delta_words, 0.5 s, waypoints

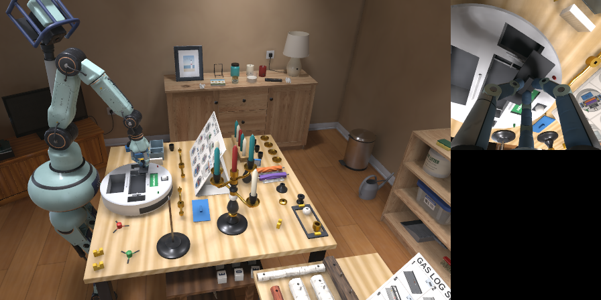R -398 955 1377, 9 100 2, 98 -9 17, 16, tips 0 -12 147, 14 12 148, -14 10 148. Base. Camera 1080, 1 53 85, 100 -2 0

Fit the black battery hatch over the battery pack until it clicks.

R right 57 down 8 near 69 ccw 1 tipright 1 close 15t500513494i498494498m505492497 B500500500
